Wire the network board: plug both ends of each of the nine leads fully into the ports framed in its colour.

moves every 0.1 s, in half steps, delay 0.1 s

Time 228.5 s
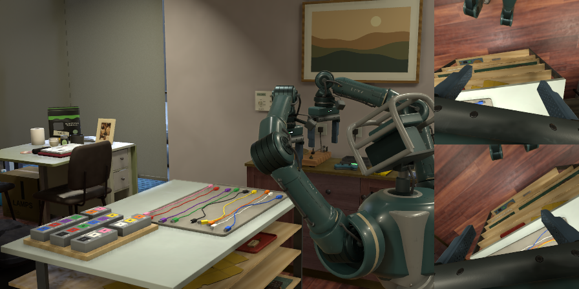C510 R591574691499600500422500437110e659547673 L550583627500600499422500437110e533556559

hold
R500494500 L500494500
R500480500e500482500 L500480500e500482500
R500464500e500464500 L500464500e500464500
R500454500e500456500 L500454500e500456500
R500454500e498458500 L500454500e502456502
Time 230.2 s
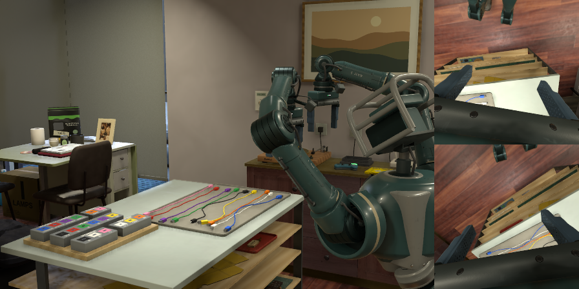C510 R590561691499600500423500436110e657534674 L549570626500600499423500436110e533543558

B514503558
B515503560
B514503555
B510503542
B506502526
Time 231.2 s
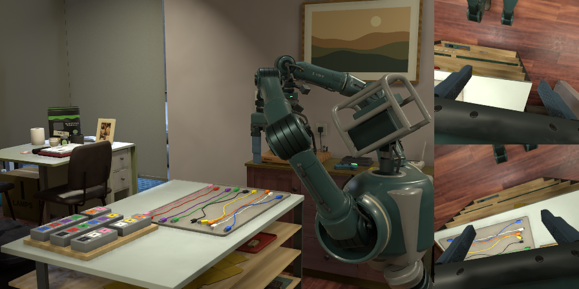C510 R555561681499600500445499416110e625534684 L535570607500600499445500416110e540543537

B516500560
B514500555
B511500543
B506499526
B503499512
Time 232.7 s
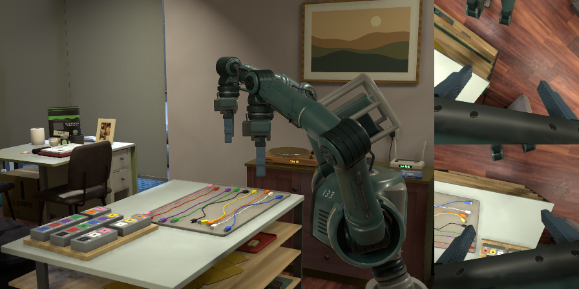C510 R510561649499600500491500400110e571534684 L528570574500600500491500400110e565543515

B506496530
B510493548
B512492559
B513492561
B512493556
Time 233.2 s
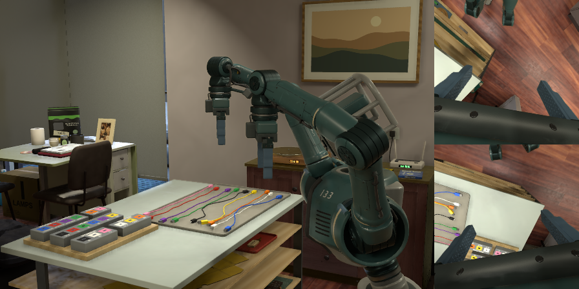C510 R503561638499600500504500400110e558534682 L530570567500600500505500400110e575543513

B509494543
B505496526
B502498512
B502497515
B505494530
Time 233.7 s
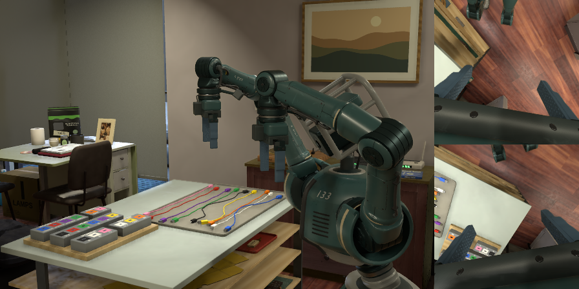C510 R496561626499600500518500402110e544534677 L533570559500600500518500402110e585543512

B508491547
B510489558
B511489560
B510490555
B507492543
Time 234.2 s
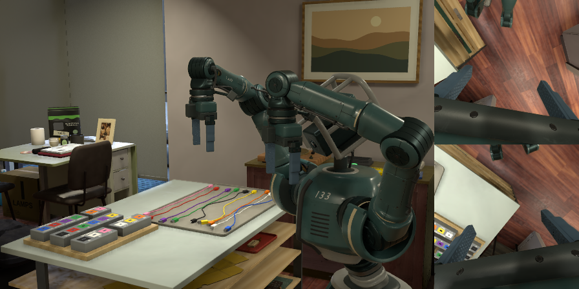C510 R491561612499600499535500406110e529534670 L539570552500600500535500406110e598543515

B504495526
B502498512
B501497515
B503493530
B505489548
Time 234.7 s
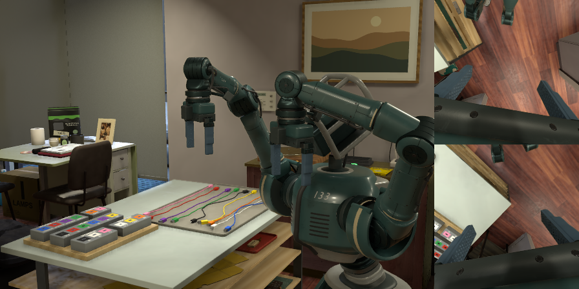C510 R489561603499600499545500411110e521534665 L543570548500600500545500411110e606543517

B507487558
B507486560
B506487555
B505490544
B503494527
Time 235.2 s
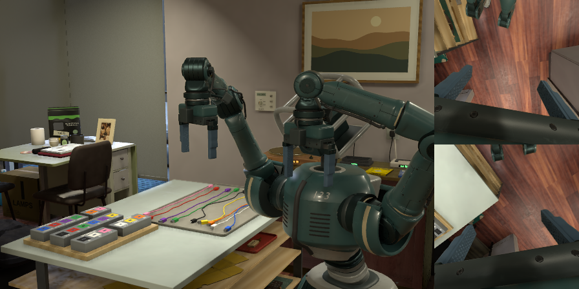C510 R489561587500600499562500421110e508534654 L552570544500600500562500421110e620543527

hold
hold
hold
hold
hold
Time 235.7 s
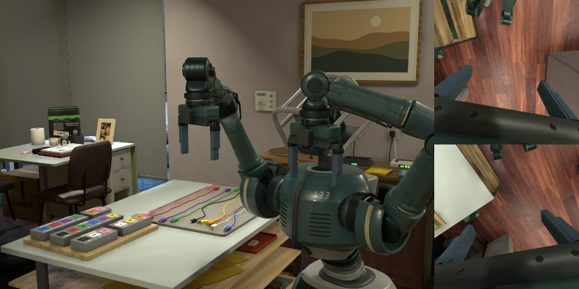C510 R489561583500600499565500424110e505534651 L555570544500600500565500424110e623543529

hold
R498502500
R496506502500498498500
R494512503499496494500
R492516503499496492500e469514509
R487520505497496490500e459520510
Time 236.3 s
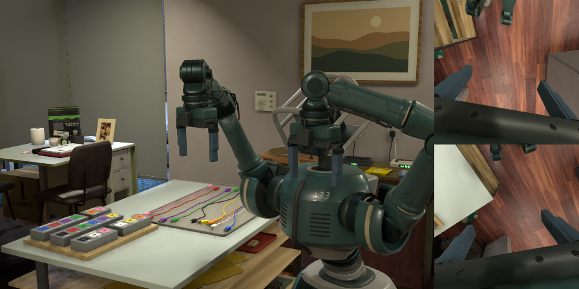C510 R488563583502600499567497426110e504535652 L555570544500600500565500424110e623543529

R483524506497494490500e456524516
R481528508495494487500e452528519
R479530510493494485500e446534523
R479534514491492485500e441540526
R474536518491494485500e439548532
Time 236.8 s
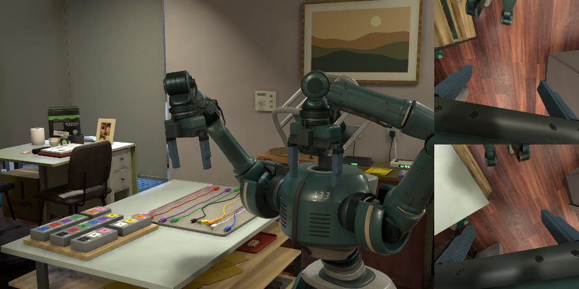C510 R483570586514599494570486430110e491542657 L555570544500600500565500424110e623543529

R472536521489496485500e438556536
R470538523485496485500e440562542
R467538527483498486500e443570549
R462538535481502488500e448576555
R460538540481504488500e456582560
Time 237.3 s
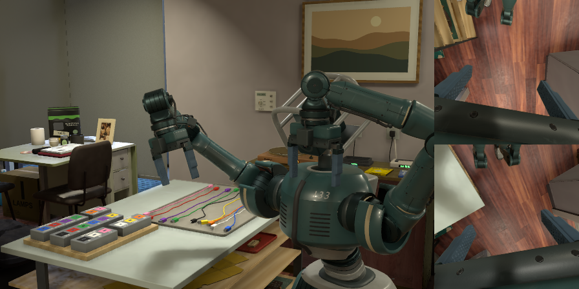C510 R475581592527595482569468435110e475558668 L555570544500600500565500424110e623543529

R457538546479508490500e465584567
R455538552478514494500e477586574
R452538560478518498500e490586581
R449538567480522502500e502582583
R449536573482526504500e516578586
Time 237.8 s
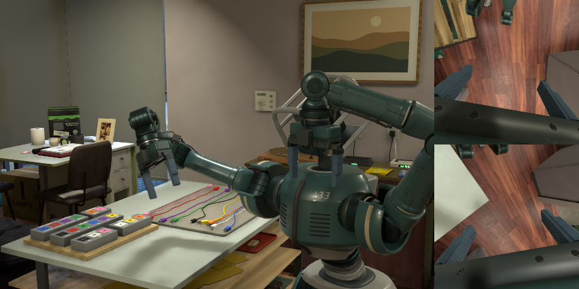C510 R463591607529587460559451436110e467581687 L555570544500600500565500424110e623543529

R450532582485530509500e528568585
R453530590489532511500e542562588
R458526598492536515500e554548588
R464522603496536518500
R471516608500536520500
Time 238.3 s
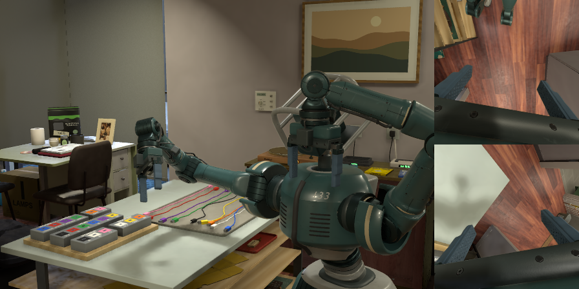C510 R451600632504583444544448426110e477599711 L555570544501600500566500424110e623543529

R477512608506536523500e579514574 Le500500498
R487506609510534523500e586502567
R495502608514530521500e587496557
R504498605514528519500e588494549
R511498597516524518500e588486541
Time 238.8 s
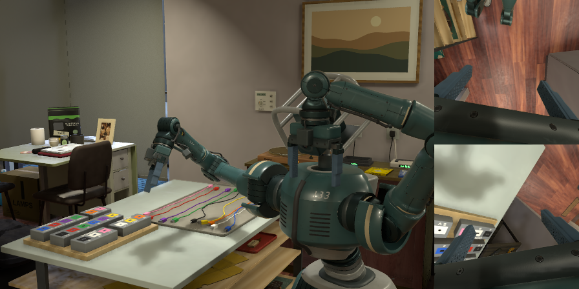C510 R447602661471584455527462412110e499602730 L555570544501600500565500424110e623543529

R517494592519522516500e583486532
R520492584519522514500e580486526
R523492577519520512500e574486519
R523490569519516512500e571482513
R526490561517514510500e565484508
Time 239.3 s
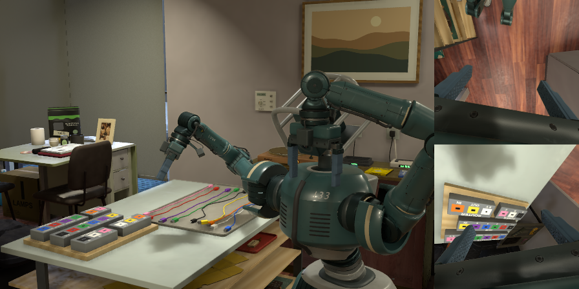C510 R453600685451584477512481403110e522598738 L555570544501600500565500424110e623543529

R525490553517514508500e556486505
R522490546515514508500e548484501
R521490536514510505500e542486500
R517490530512508505500e536484498
R514492523510506503500e526490499
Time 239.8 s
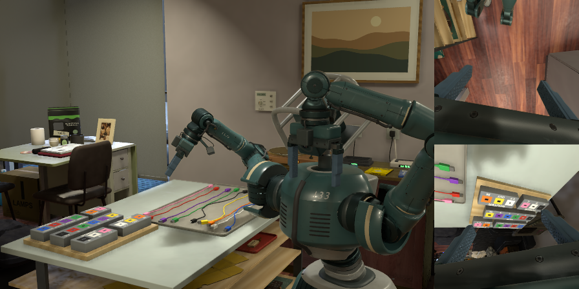C510 R459597697444583495502496400110e537594739 L555570544501600500565500424110e623543529

R511496515506504503500e518494498
R505498509
R502498504502502500500
hold
hold
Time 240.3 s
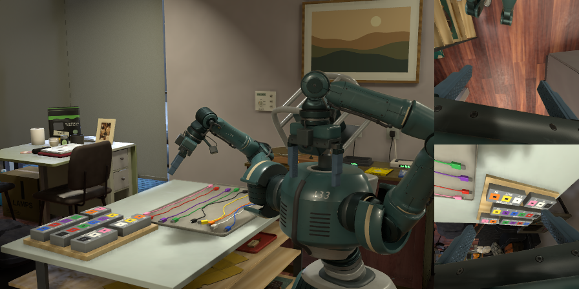C510 R461596701443582501498500400110e542593739 L555570544501600500565500424110e623543529

hold
R500502496500508500500e486504501
R501502490500520500500
R499502486500528500500
R500504484500534500500
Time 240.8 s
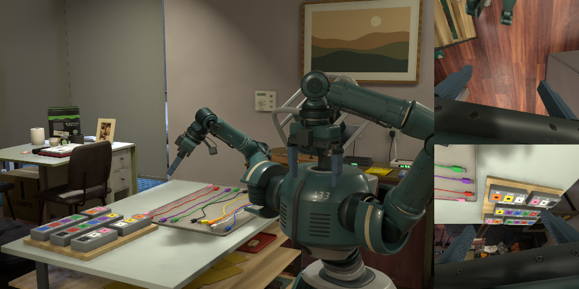C510 R461596699443582507489500401110e540592739 L555570544501600500565500424110e623543529

R500504484500536500500
R500504484500538500500
R500504482500538500500
R500504482500536502500
R500504484500536502500
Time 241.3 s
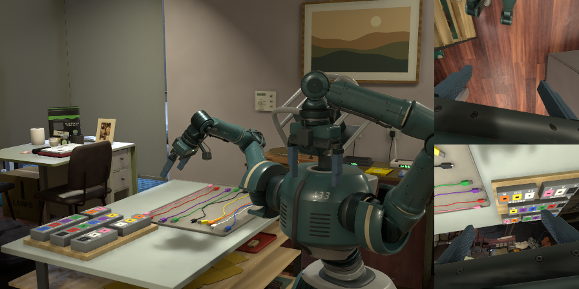C510 R461597694449582526455500411110e534580736 L555570544500600500565500424110e623543529

R500504484500536500500
R498504484500536500500
R498504484500536500500
R500504484500538500500
R500504484500538500500e475448463
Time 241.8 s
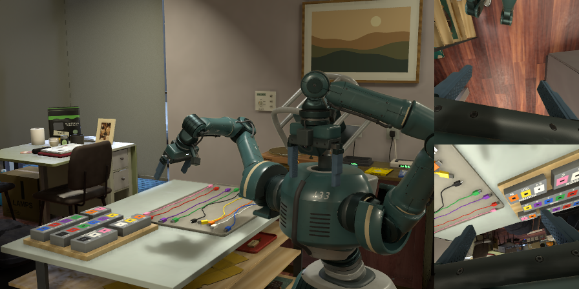C510 R461598690461582542427500431110e525567729 L555570544500600500565500424110e623543529

R500502482500536500500e480448460
R500502482500536500500e476456461
R500504484498536502500
R500504484500536502500
R500504484500536500500
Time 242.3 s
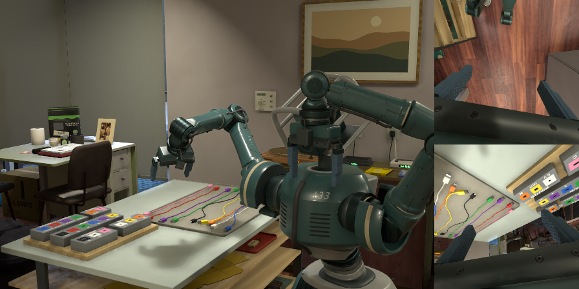C510 R461599685477582553408500461110e517555719 L555570544501600500565500424110e623543529

R500504484500536500500
R500504484500536500500
R500504484500536500500
R500504482500536500500
R500504482500538500500
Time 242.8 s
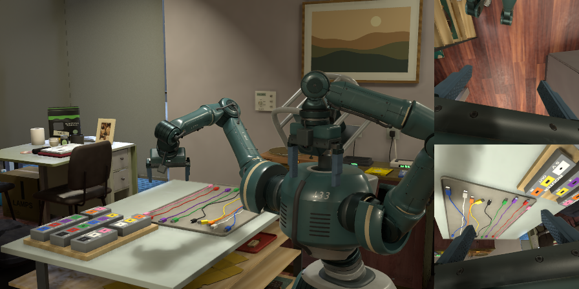C510 R460600681497582558400500494110e509548708 L555570544500600500565500424110e623543529

R500504484500538500500
R500504484500536500500
R499502486500530500500
R499502488500526502500
R499502492500520502500
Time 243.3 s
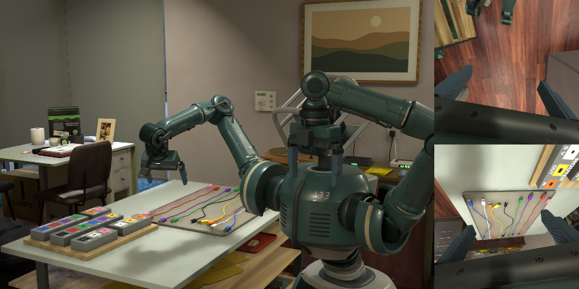C510 R460601676516582556404500527110e504545699 L555570544500600500565500424110e623543529

R501502494500514500500
hold
R500500498500502500500
hold
hold
R496504524498504500500
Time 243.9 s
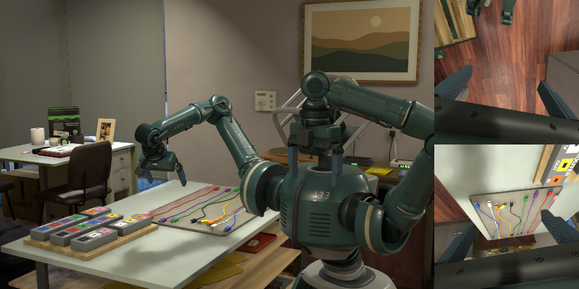C510 R460602675520582554407500536110e502544697 L555570544500600500565500424110e623543529

R494506544498510500500
R493506548500522500500e506508517
R494504538500532500460e501504506
R493504533500538502460e497506508
R493506533498538502460e495508510
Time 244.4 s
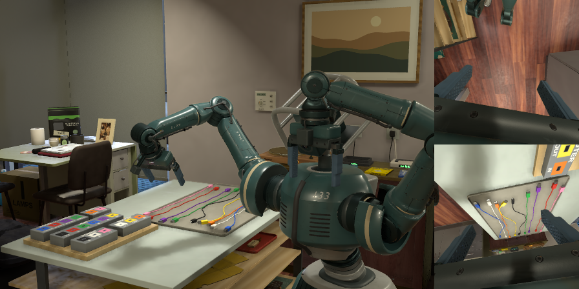C510 R459603684529582549413500550106e503546701 L555570544500600500565500424110e623543529

R495506534498538502460
R495506534500538502460
R495506534500538500460
R493508533500538500460
R493508533500538502463
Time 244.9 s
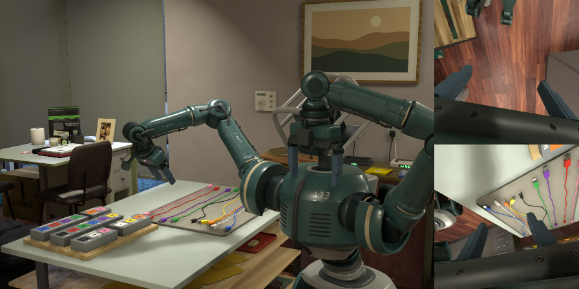C510 R457604693543583535437500578061e502549704 L555570544500600500565500424110e623543529

R493508533500538502500
R493508531500538502500
R493508531500538502500
R493508533500538502500
R493510533500538502500
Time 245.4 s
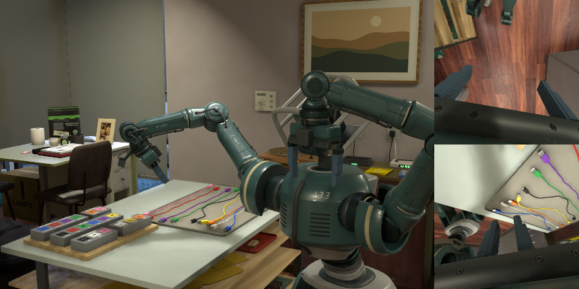C510 R456607702552584516470500595024e501552707 L555570544500600500565500424110e623543529

R493510531500538500500
R493510531502538500500
R491512531502538502500
R491512531500538502500e495512508
R493512531500538502500e490502495
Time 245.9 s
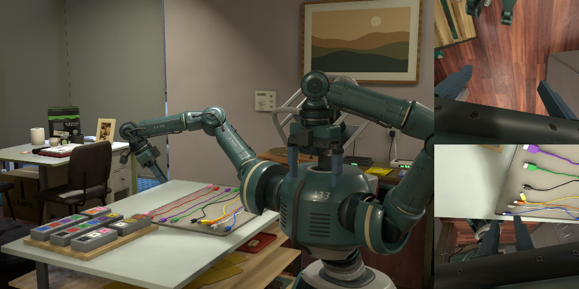C510 R454609711553585497506500600024e499556710 L555570544500600500565500424110e623543529

R491512531502538502500e491502493
R491512531502538502500e491510505
R491514531502538500500
R491516531500538500500
R491516529500538502500
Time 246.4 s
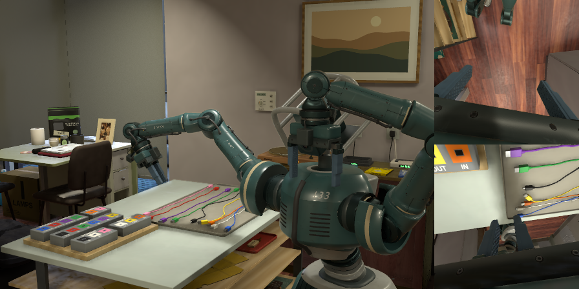C510 R451613720547585478542500591024e497559711 L555570544500600500565500424110e623543529

R489516527502538502500
R489516527502538500500
R489518527502538500500
R489520527502538500500
R489520527500538500500
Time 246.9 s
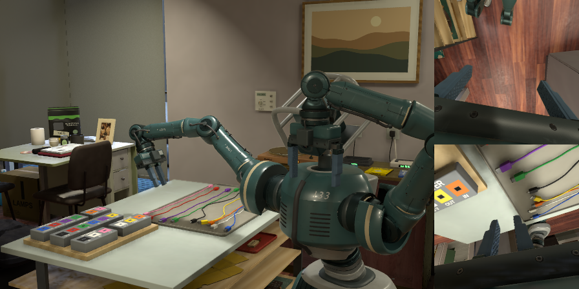C510 R449617728536586463572500570024e496564715 L555570544500600500565500424110e623543529

R487520527500538502500
R488522525502538502500
R488522523502538500500
R488522521502538500500
R488524521500538500500
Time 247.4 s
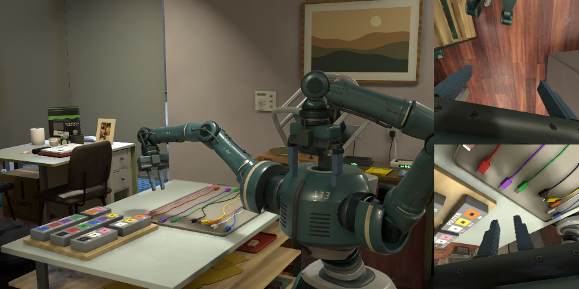C510 R446623735520586453592500539024e497570719 L555570544500600500565500424110e623543529

R488524521500540500500
R486526519502540500500
R486528517502538500500
R487528515502538500500
R487528515502538500500
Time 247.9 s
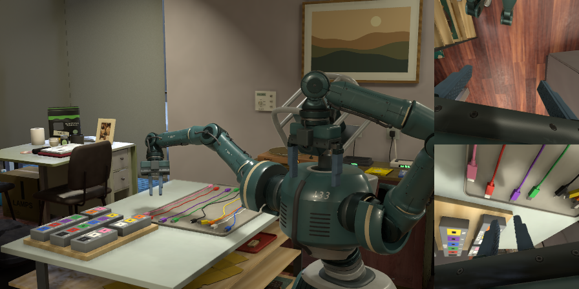C510 R442630740502586450600500503024e500572722 L555570544500600500565500424110e623543529

R487528513500538500500
R485530511500538500500
R485530509502538500500
R487526507502534500500
R491522505500528500500
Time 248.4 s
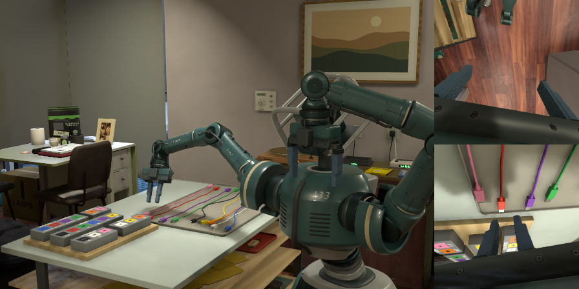C510 R438638744484587453594500467024e503571724 L555570544501600500565500424110e623543529

R492516503500520500500
R494512501502514500500
R498506502502508500500
hold
R500500500
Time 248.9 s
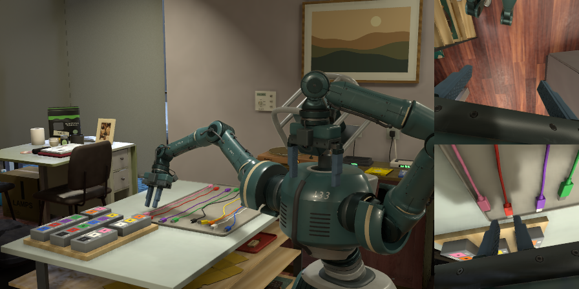C510 R436642744476587457587500451024e505569724 L555570544501600500565500424110e623543529

hold
hold
Re511508509
Re522518520
Re528524525
R500500500e526526525
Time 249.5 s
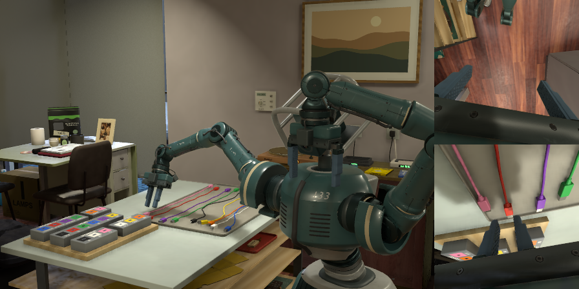C510 R436642744476587457587500451024e507571726 L555570544500600500565500424110e623543529

Re524528522
Re522530522
Re520532520
Re518534518
Re514538517
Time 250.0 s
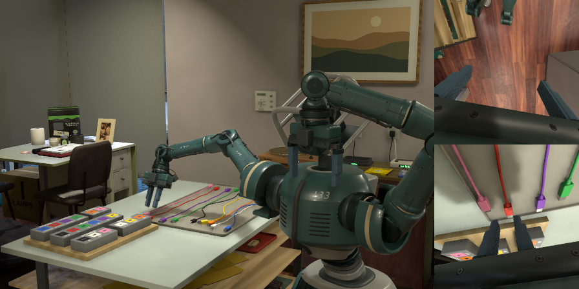C510 R436642744476587457587500451024e514579732 L555570544500600500565500424110e623543529

Re515538515
Re513540513
Re511540511
Re505542511
Re503542508
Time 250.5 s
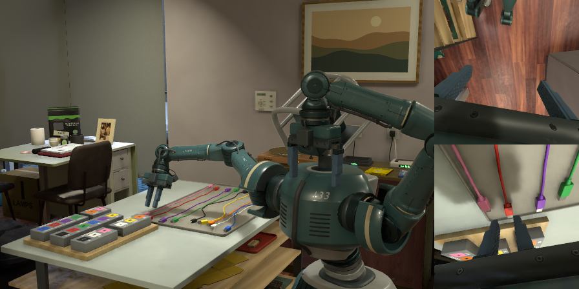C510 R436642744475587457587500451024e518590736 L555570544500600500565500424110e623543529

hold
hold
hold
R499502494491500505500
R497504488481502512500
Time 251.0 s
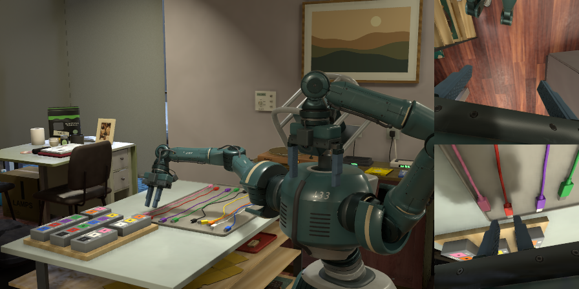C510 R436643744475587456587500451024e518595737 L555570544500600500565500424110e623543529

R497510486475502514500
R499516488475502514500
R499520490474502516500
R499520494474502516500
R498518496477502512500e500544500
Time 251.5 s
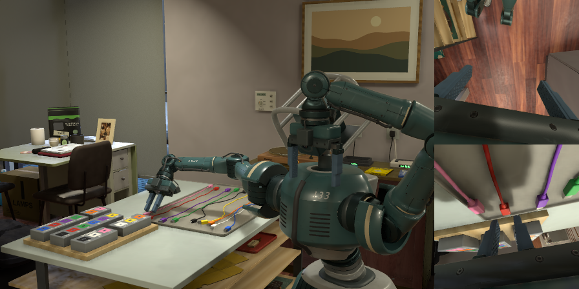C510 R436646741463570439586501449024e521603738 L555570544500600500565500424110e623543529

R498516496483502508500
R498516496491500505500
R500514498
hold
R500502500
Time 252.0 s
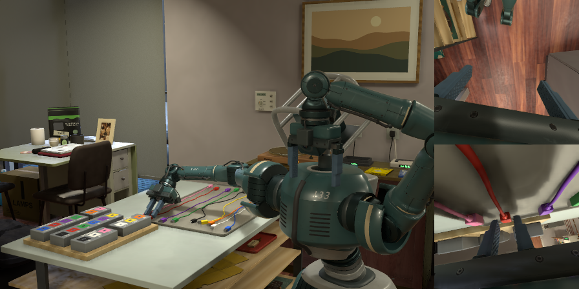C510 R435650740459561432586500449024e522610738 L555570544500600500565500424110e623543529

hold
hold
R500500500500500500476
hold
hold
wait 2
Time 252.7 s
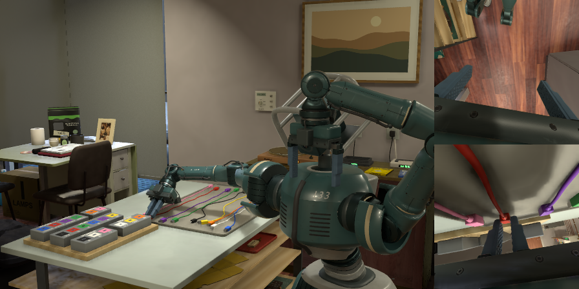C510 R435651740459561432586500449014e522610738 L555570544500600500565500424110e623543529

hold
Re500492500
Re496474502
Re494464501
Re494464499 Le500502502
Re492464497
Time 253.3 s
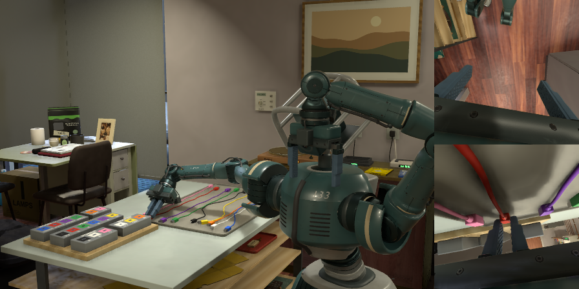C510 R435651740459561432586500448014e521606738 L555570544500600500566500424110e623543529

Re486464497
Re486466495
Re487466493
R495486489504496496500
R488464477509490493500
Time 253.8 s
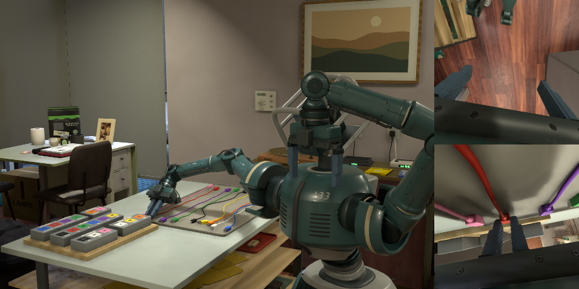C510 R435650740459561432586501448014e518596737 L555570544500600500566500424110e623543529

R481454468517482492500
R479454466521476490500
R477456464523472490500
R475458463525472492500
R476460461527474493500
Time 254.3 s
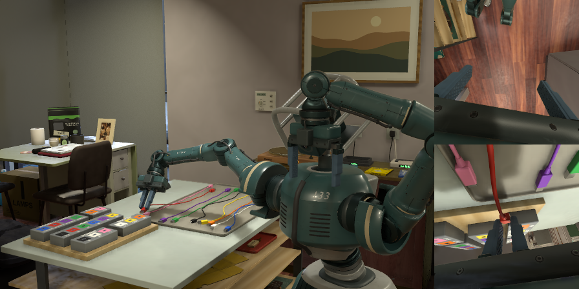C510 R430639732476574437594500465014e509587733 L555570544501600500565500424110e623543529

R474462459527474495500
R470466459524474496500
R468468459524472496500
R468468457526472499500
R468470455528474501500
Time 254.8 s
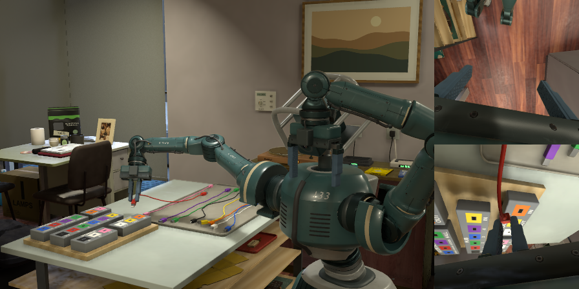C510 R423629721496589455599500490014e497582725 L555570544500600500565500424110e623543529

R466472455526474503500
R464476454526474503500
R464478454526472505500
R464480452525472507500
R462482452525472507500
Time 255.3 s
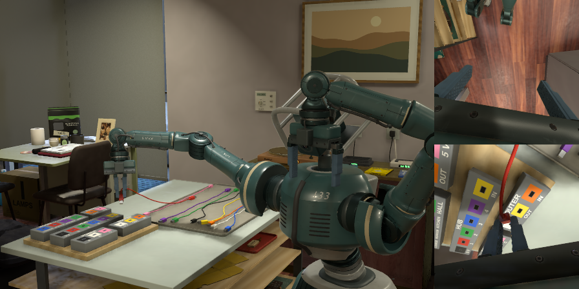C510 R414623710503598479599500515014e486577714 L555570544501600500565500424110e623543529

R460486454525474507500
R460490454525474508500
R460492452523472510500
R460494454523472512500
R460498456523474514500
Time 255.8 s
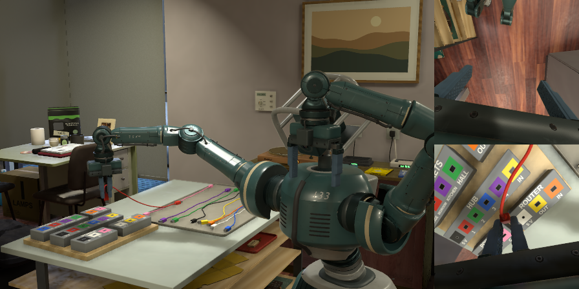C510 R403619697499600504592499540014e478569699 L555570544500600500565500424110e623543529

R460500456523474514500
R458504456523472516500
R456508458522472518500
R456512460520472518500
R457518464518474518500
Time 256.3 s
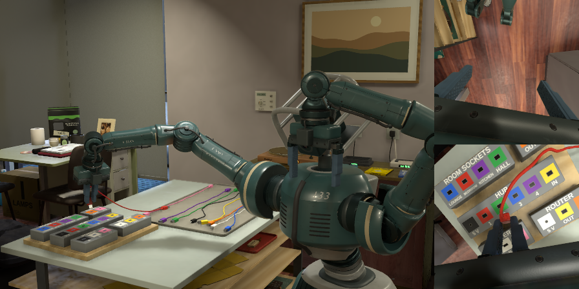C510 R391620685481595524578500562014e475565688 L555570544500600500565500424110e623543529

R459526468518474520500
R460534474518472522500
R462540480516472522500
R471540491512478517500
R480534498509484513500
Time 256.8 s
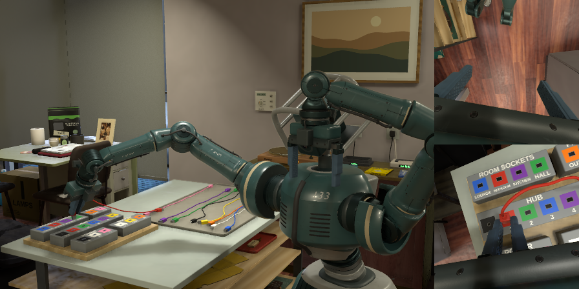C510 R380627677457585532560500580014e473565682 L555570544500600500565500424110e623543529

R490522501503490508500
hold
hold
hold
R510500505502500500500
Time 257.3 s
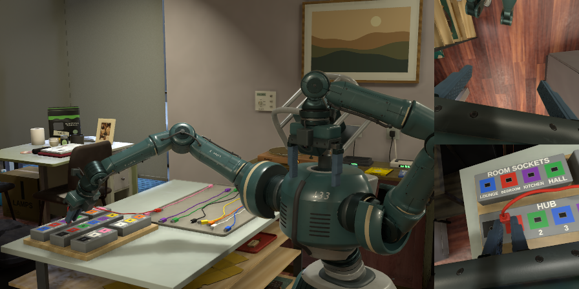C510 R377632677449580532553500585014e473566683 L555570544500600500565500424110e623543529

R519504510502498500500
R515506508
R506510503
R500514500
R500516500
